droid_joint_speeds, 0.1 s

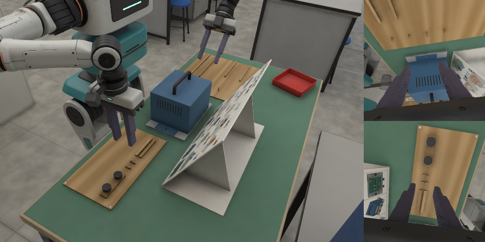R joints 120 79 -117 120 -84 86 -53, 374 -354 127, 5 5 -100, -100 -4 -5, 38. L joints 84 79 -90 121 118 -60 124, 368 188 127, 2 -64 -76, 100 3 0, 60. Torso joints 388. Base. Camera 769 -787 686, -35 68 -65, 87 50 5

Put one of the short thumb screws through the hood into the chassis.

[-0.44, -0.08, -0.21, -0.23, -0.42, -0.27, -0.09, 0.70, 0.00, 0.00, 0.00, -0.01, 0.00, 0.00, -0.01, 0.53, 0.000, 0.000, 0.000, 0.00]
